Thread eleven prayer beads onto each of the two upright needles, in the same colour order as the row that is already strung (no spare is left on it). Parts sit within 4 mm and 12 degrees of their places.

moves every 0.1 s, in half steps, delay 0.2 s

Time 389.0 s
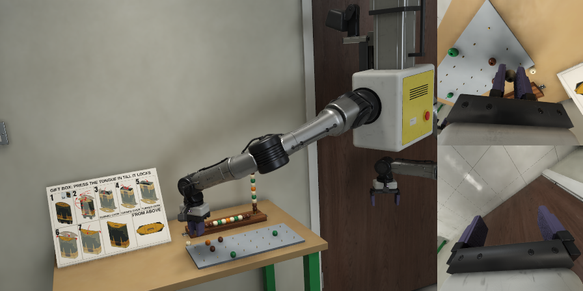C514 R672698707500600500401500514094e735642656 L465659603500600500414500551019e529584562

L493410560
L491410562
L492410564
L492414564e476492544
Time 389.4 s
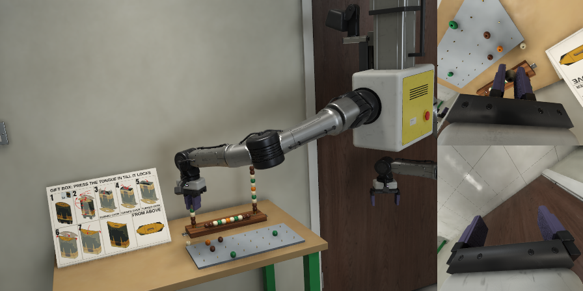C514 R672698707500600500401500514094e735642656 L463640615500600500414500551019e526583566

L490416566
L489420573
L490430578
L490456580
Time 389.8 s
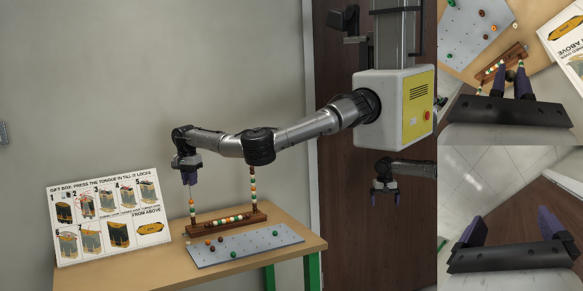C514 R672698707500600500401500514094e735642656 L461621629500600500414500551019e521582577

L491484576
L494510555
L497522531
L500518510
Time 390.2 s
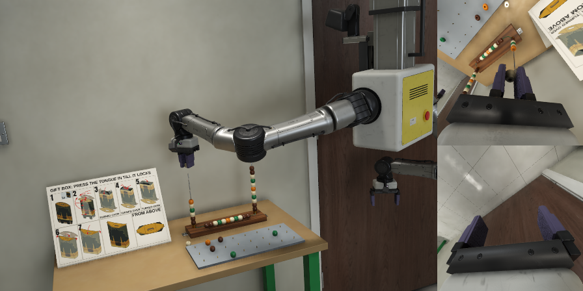C514 R672698708500600500401500514094e735642656 L459614645501600500414501551019e517583591

hold
hold
hold
L498510498
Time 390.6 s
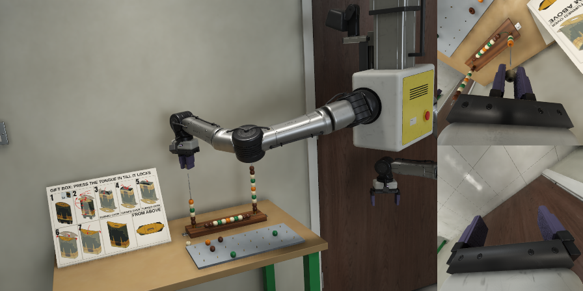C514 R672698708500600500401500514094e735642656 L459617648500600500414500551019e517584592

L498520498
L500526498
L500524500
L500524500
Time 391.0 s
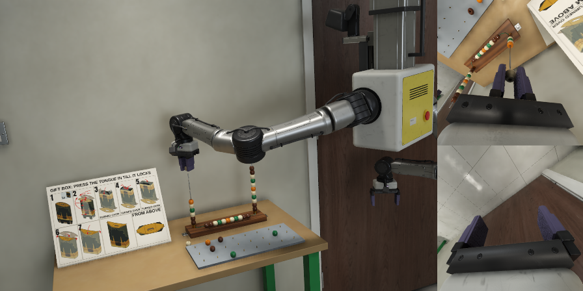C514 R672698708500600500401500514094e735642656 L458620647501600500414501551019e517585592

L500528500
L500532500
L500530498
L500520498
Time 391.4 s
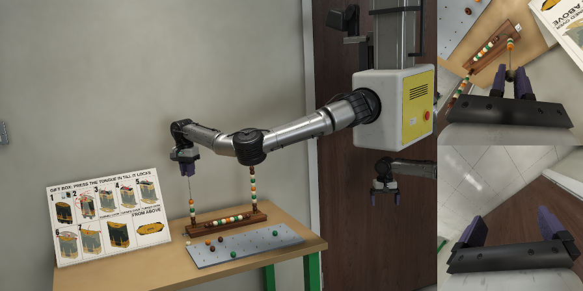C514 R672698708500600500401500514094e735642656 L458626647501600500414500551019e518587592

hold
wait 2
L500500500500502500510
L500500500500502500508
hold
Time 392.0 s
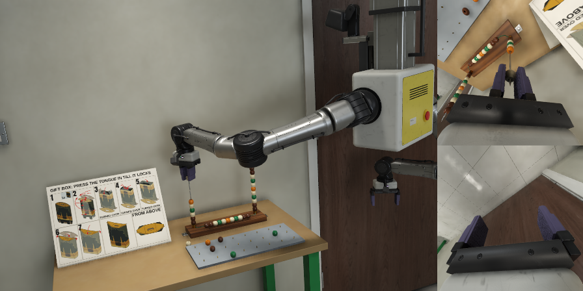C514 R672698708500600500401500514094e735642656 L458628647501600500414500551019e518588592

hold
hold
hold
L503498506500500500507
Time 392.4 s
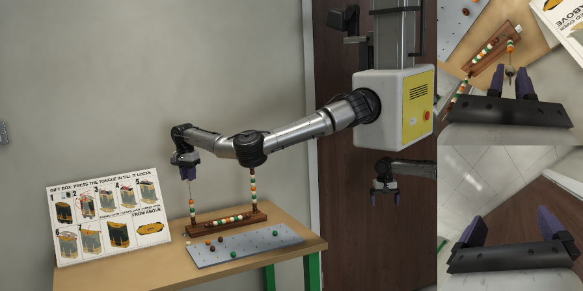C514 R672698708500600500401500514094e735642656 L458628647501600500414500552027e518588592

L511498519
L524498537
L536498553
L555508540
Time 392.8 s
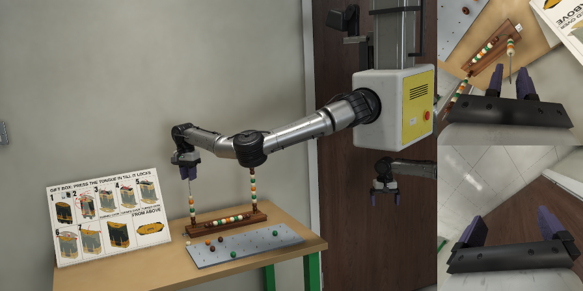C514 R672698707500600500401500514094e735642656 L460628650500600500414500552028e518589593

L576524505
L589540470
L590546454
L588546452e524486417
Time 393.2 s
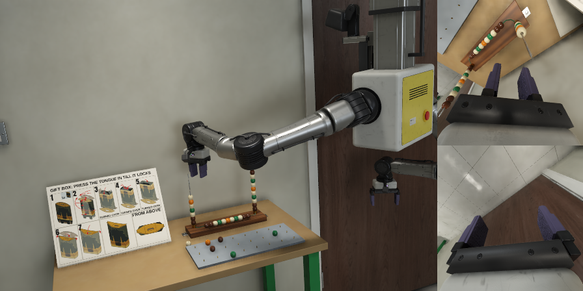C514 R672698708500600500401500514094e735642656 L473631655500600500414500552034e520591586

L588544452
L588546450
L589546448
L587546448
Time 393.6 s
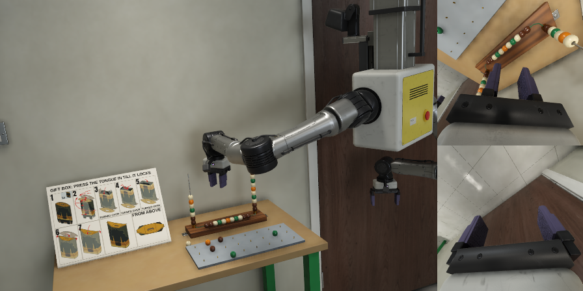C514 R672698708500600500401500514094e735642656 L494642645500600500414500552034e526588570

L587546448
L585548449
L583548449
L583550449
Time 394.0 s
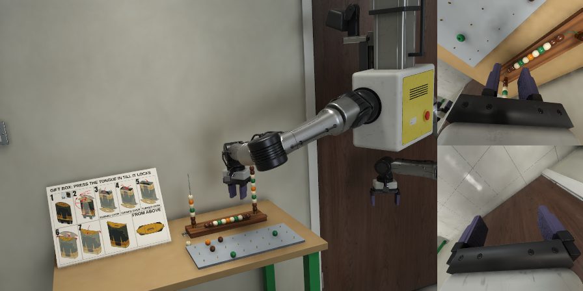C514 R672698708500600500401500514094e735642656 L510650636500600500414500552034e531581558

L582554451
L574554456
L565552464
L546548473
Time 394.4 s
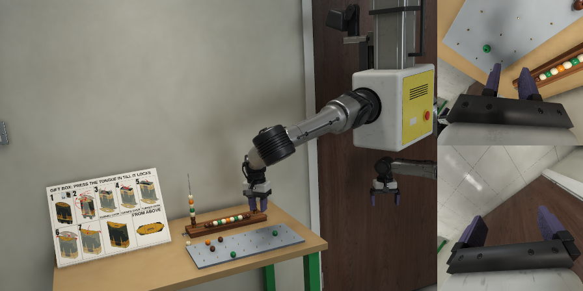C514 R672698708500600500401500514094e735642656 L527661625500600500414500552034e534577553

L528540484
L513526492
hold
L500502498
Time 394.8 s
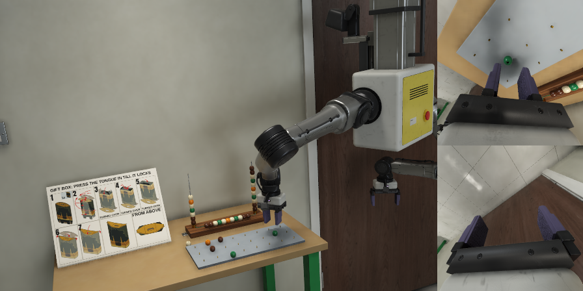C514 R672698708500600500401500514094e735642656 L537671620501600500414500552034e535579553

hold
hold
L500510502
L500522502
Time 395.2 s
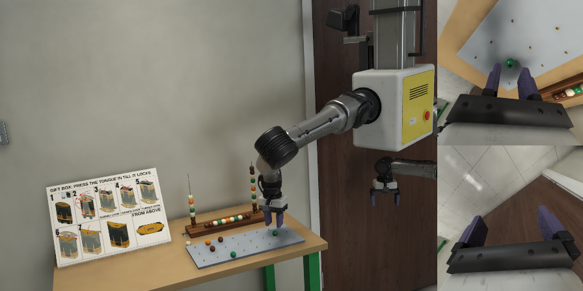C514 R672698708500600500401500514094e735642656 L537671620501600500414500552034e535579553

L500536502
L502542502500500500482
L502538502
L500528502
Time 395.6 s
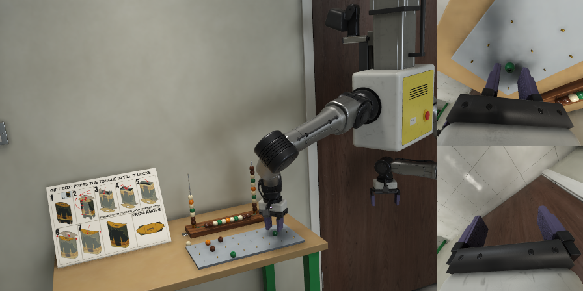C514 R672698708500600500401500514094e735642656 L537678621501600500414501552034e535584554

L498514500
hold
hold
hold
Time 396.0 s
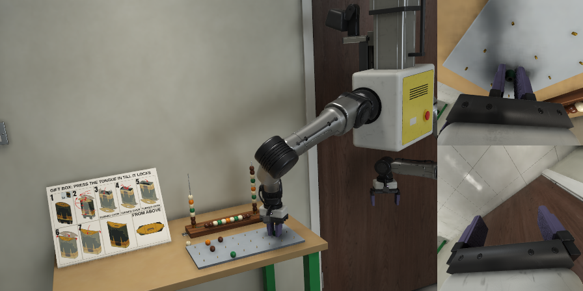C514 R672698708500600500401500514094e735642656 L537682621501600500414500552019e535587555

L500502500500500500496
L500500500
L500488500
L500470500
L494446501
L484432504
L462426514
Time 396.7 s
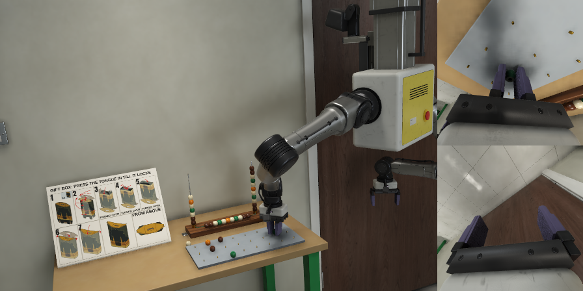C514 R672698708500600500401500514094e735642656 L537677621501600500414500552019e535583554

L441426523
L427426527
L423428528
L423430528
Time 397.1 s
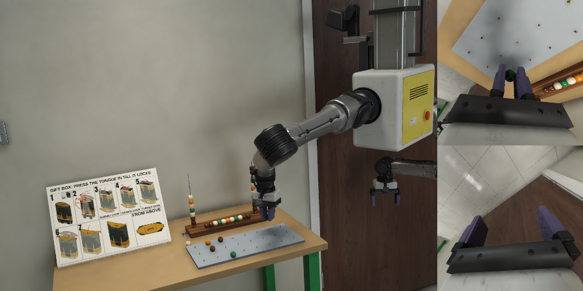C514 R672698708500600500401500514094e735642656 L527662624501600500414501552019e534576553

L423432528
L421432528
L421432528
L421432528
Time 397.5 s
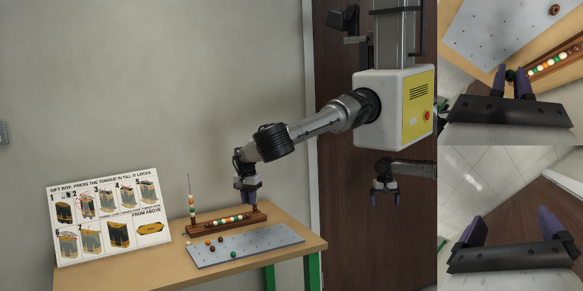C514 R672698708500600500401500514094e735642656 L511647630501600500414501552019e532576555

L421434528
L422436530e475520546
L422436530
L420436530
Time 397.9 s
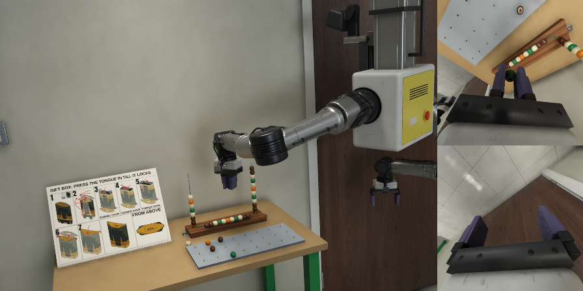C514 R672698708500600500401500514094e735642656 L492631636501600500414501552019e528581563

L417438529
L416442531
L414450531
L418470531
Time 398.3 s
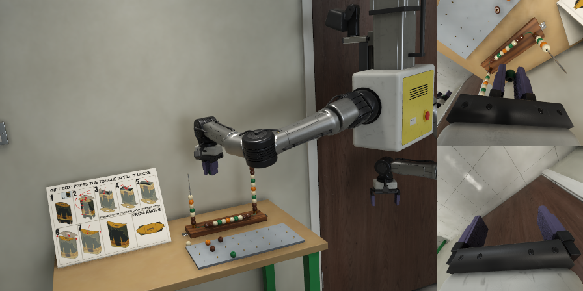C514 R672698708500600500401500514094e735642656 L477619641501600500414501552019e522584577

L427492527
L450512518
L471522508
L488518502
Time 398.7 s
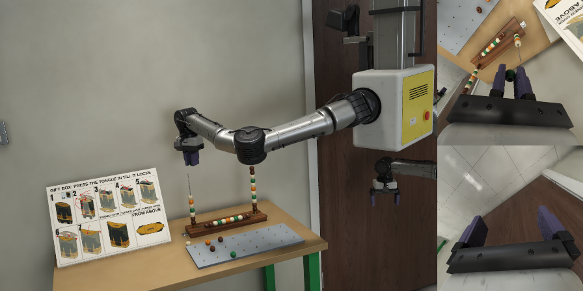C514 R672698708500600500401500514094e735642656 L461614647502600500414501552019e517585592

L496508501
hold
hold
L502512500
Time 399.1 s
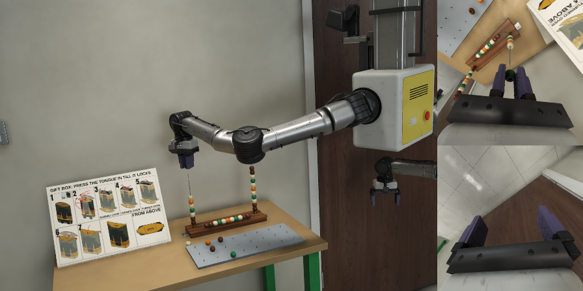C514 R672698708500600500401500514094e735642656 L458616648501600500414501552019e517585593

L502524500
L502526500
L500524500
L500524500
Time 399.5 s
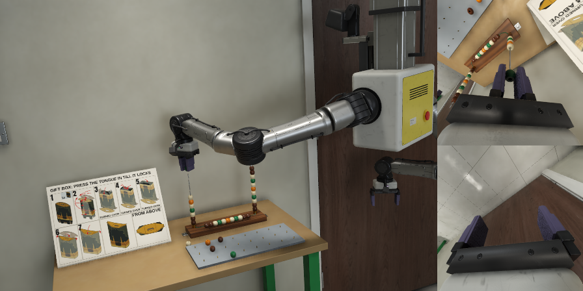C514 R672698708500600500401500514094e735642656 L458620648501600500414501552019e517587593

L500530500
L500532500
L500530500
L500518500
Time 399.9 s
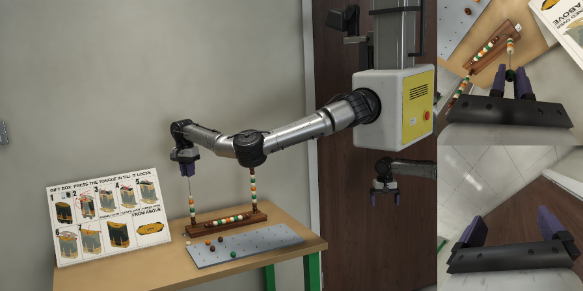C514 R672698708500600500401500514094e735642656 L458627648501600500414501552019e518589593

hold
L500500500
hold
L500500500500500500510
L500500500500500500508
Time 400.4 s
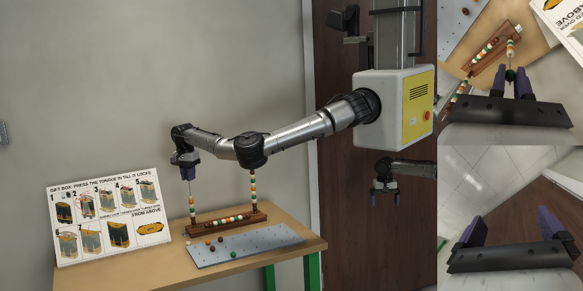C514 R672698708500600500401500514094e735642656 L458628648501600500414501552019e518590593

hold
hold
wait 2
L498500498500500500507
L492498487
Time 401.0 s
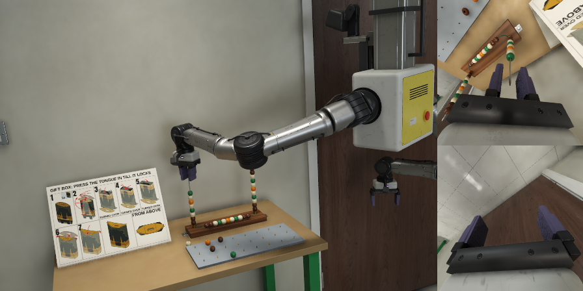C514 R672698708500600500401500514094e735642656 L458628648501600500414500552027e518590593

L484498474500498500500
L475496457500492500500
L470500448500486500500
L473518445500476500500
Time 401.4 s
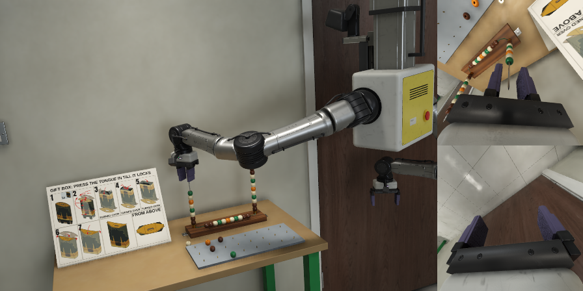C514 R672698708500600500401500514094e735642656 L455628641501600500412501548034e518589591

L483544452498468500500
L494560460498464500500
L499568468500462500500
L502570471500462502500e507516483
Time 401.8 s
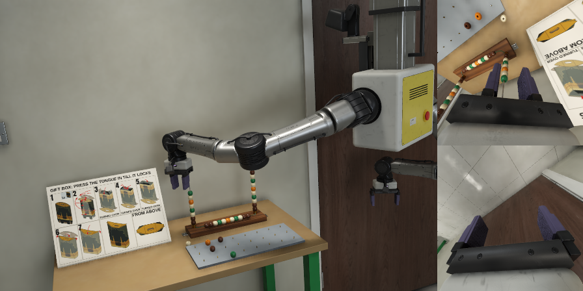C514 R672698708500600500401500514094e735642656 L452636632501600500405501530034e519591588

L504570473500464502500
L504570473500464500500
L504570475500464500500
L505572479500464500500
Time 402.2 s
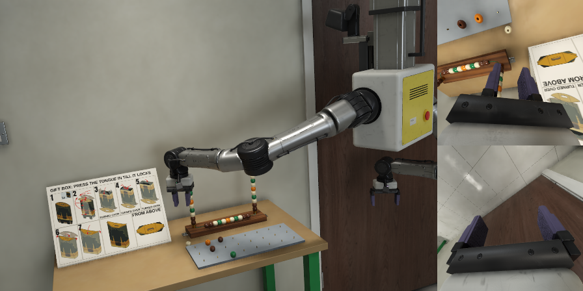C514 R672698708500600500401500514094e735642656 L452652626501600500400501500034e522595585

L503572479500464500500
L504570483500464500500
L504566485500466500500
L502554490500478500500
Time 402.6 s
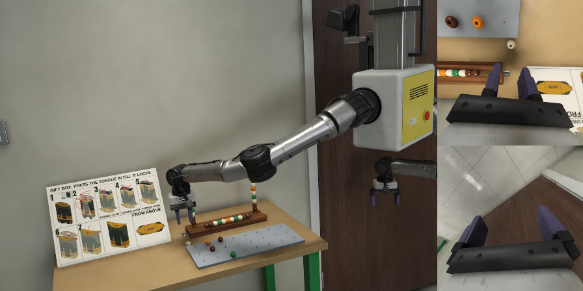C514 R672698708500600500401500514094e735642656 L453666622501600500403501477034e523601586

L501538496
L500520498
hold
hold
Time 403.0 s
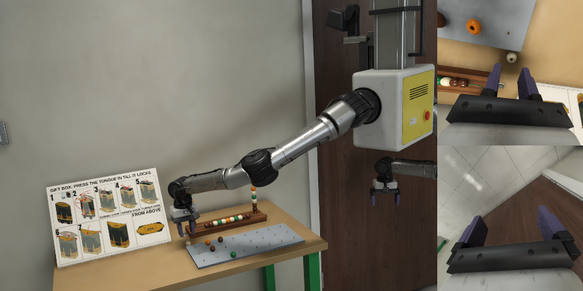C514 R672698708500600500401500514094e735642656 L453674621501600500406501467034e524605588

hold
L500508500
L500520500
L500534500
L500540500500500500482
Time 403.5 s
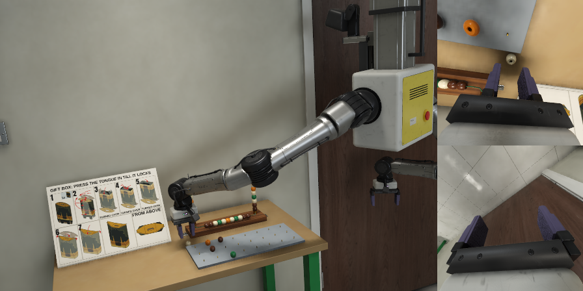C514 R672698708500600500401500514094e735642656 L453676621501600500405501467034e524605590

L500536502
L500526500
L500514500
hold
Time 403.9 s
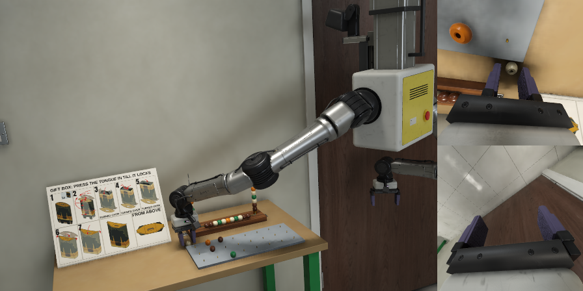C514 R672698708500600500401500514094e735642656 L453684621501600500405501467025e525609594

L500500500
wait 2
L500498500500500500496
L500484500
L500466500
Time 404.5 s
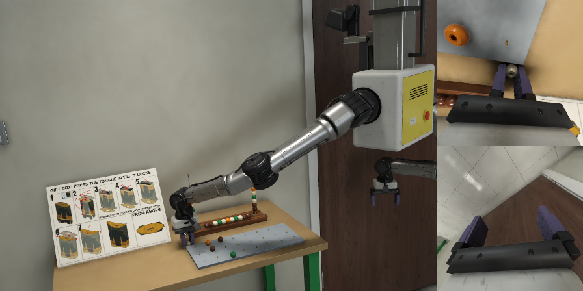C514 R672698708500600500401500514094e735642656 L453684621501600500405501467019e525609595

L498442502500508500500
L499420504500518500500
L502402512500528500500
L505394519500534500500e489450465
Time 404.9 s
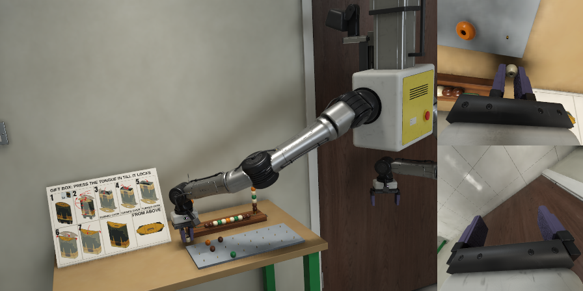C514 R672698708500600500401500514094e735642656 L453675621500600500404500471019e524604588

L506392525500538500500
L506390527500540498500
L506390527500540498500
L505390530500540500500
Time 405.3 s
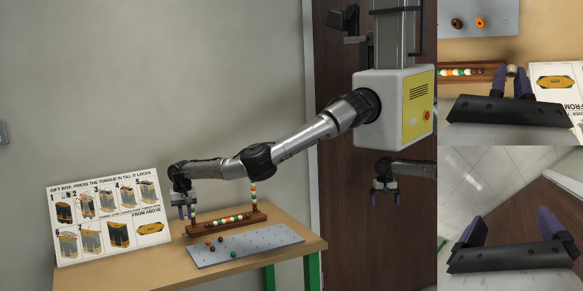C514 R672698708500600500401500514094e735642656 L454653625500600500400500496019e522594582

L507392531500538500500
L507394535502538498500
L511398543502538498500
L512408553500538500500
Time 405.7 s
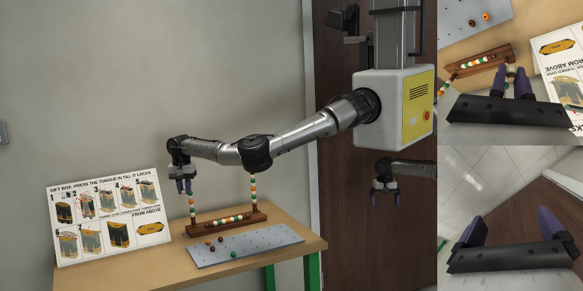C514 R672698708500600500401500514094e735642656 L456630632500600500403500525019e520587583

L516438566500532500500
L517472572500524500500
L515504556
L509520531500504500500
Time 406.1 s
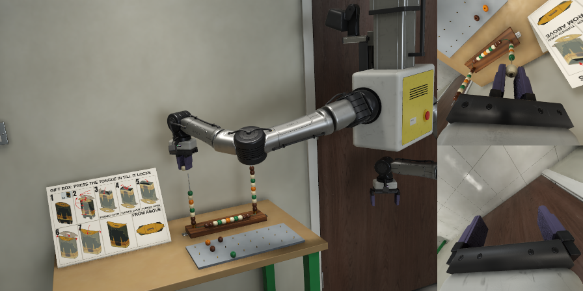C514 R672698708500600500401500514094e735642656 L458613644500600500412500548019e517584591

L504518512
hold
hold
hold
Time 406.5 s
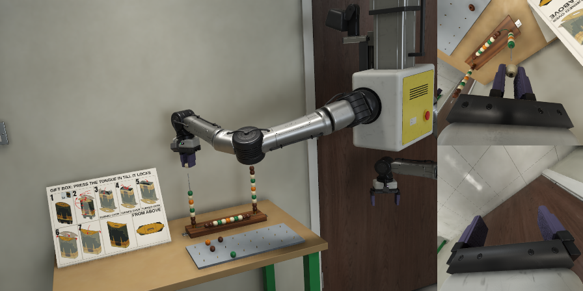C514 R672698707500600500401500514094e735642656 L460616650500600500414500551019e517586594

L500514498
L500526500
L500530500
L500524500
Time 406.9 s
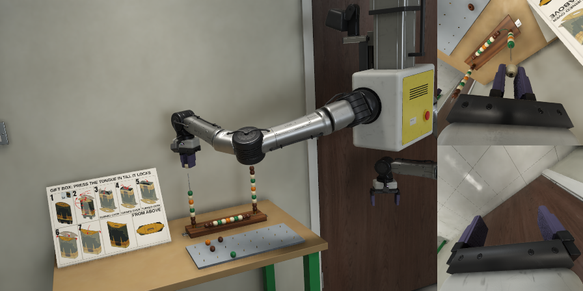C514 R672698708500600500401500514094e735642656 L460618650500600500414500551019e517587594

L500526500
L500528500
L500532500
L500530500e502506498
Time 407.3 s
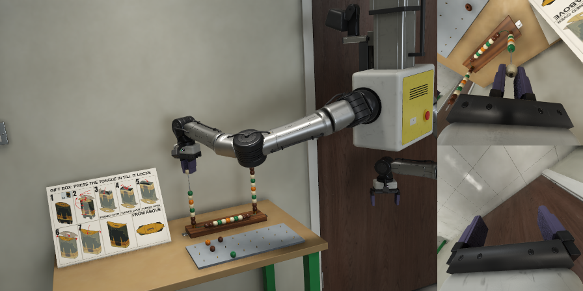C514 R672698708500600500401500514094e735642656 L460624650500600500414500551019e518589594

L500520500e500500498
hold
hold
hold
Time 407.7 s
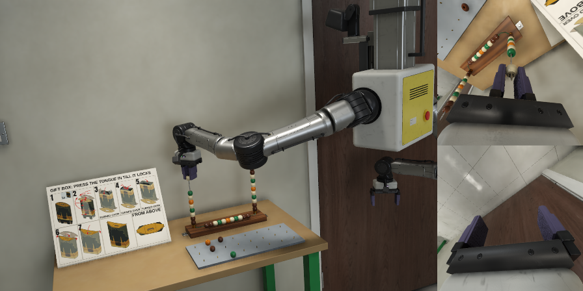C514 R672698708500600500401500514094e735642656 L460629650500600500414500551019e518590593

L500500500500500500510
L500500500500500500508
hold
hold
L500500498500500500506
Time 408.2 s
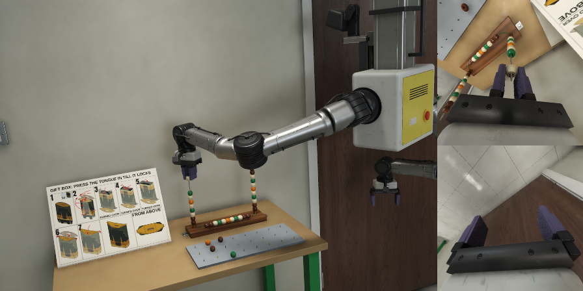C514 R672698708500600500401500514094e735642656 L460629650500600500414500551027e518590593

L494498489
L486498476
L474496460
L469500444
